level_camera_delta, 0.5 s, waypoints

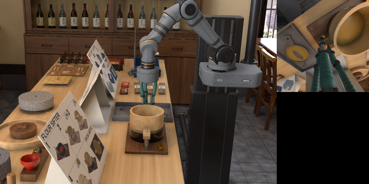R 54 667 1710, 0 100 0, 23 0 -97, 27. Base. Camera 772, 1 32 95, 100 -2 0

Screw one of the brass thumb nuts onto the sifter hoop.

R499500500495425502515 B500500500
